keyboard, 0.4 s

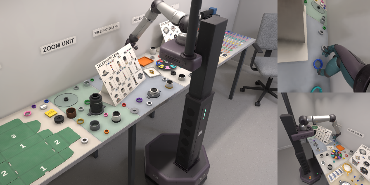R -109 1009 1844, 0 100 0, -89 0 -45, 54, tips 15 12 124, 23 82 125, 6 82 125, -10 40 66, -21 39 60. Base. Camera 1056, 2 57 82, 100 -3 0

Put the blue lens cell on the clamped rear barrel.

> d6 f22 w1
